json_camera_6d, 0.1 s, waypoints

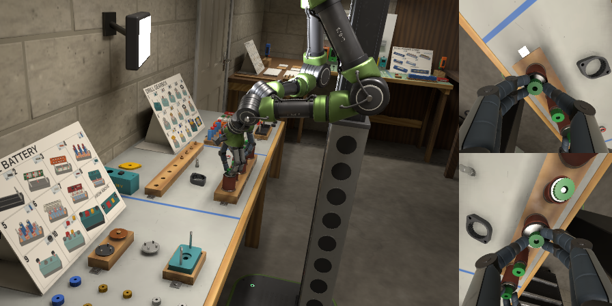R 38 0 1508, -7 93 36, 95 -4 31, 17, tips 0 -18 144, 12 16 146, -12 17 146. L 2 53 1361, -8 93 36, -62 -32 71, 19, tips 0 19 145, 12 -17 146, -12 -17 146. Base. Camera 648, 8 -93 -36
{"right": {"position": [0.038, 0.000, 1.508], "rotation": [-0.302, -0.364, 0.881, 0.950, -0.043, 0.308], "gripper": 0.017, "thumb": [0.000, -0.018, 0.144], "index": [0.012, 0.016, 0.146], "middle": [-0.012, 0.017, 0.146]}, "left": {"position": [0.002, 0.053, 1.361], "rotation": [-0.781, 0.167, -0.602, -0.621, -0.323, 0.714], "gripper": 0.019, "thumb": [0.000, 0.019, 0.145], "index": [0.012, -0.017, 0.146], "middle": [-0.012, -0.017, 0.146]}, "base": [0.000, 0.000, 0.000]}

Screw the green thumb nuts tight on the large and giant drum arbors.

{"right": {"position": [0.037, 0.000, 1.510], "rotation": [0.353, -0.307, 0.884, 0.933, 0.191, -0.306], "gripper": 0.001, "thumb": [0.000, -0.011, 0.142], "index": [0.012, 0.010, 0.144], "middle": [-0.012, 0.010, 0.144]}, "left": {"position": [0.002, 0.053, 1.363], "rotation": [-0.996, -0.077, -0.034, -0.004, -0.361, 0.932], "gripper": 0.002, "thumb": [0.000, 0.009, 0.141], "index": [0.012, -0.011, 0.144], "middle": [-0.012, -0.010, 0.144]}, "base": [-0.001, -0.001, 0.000]}
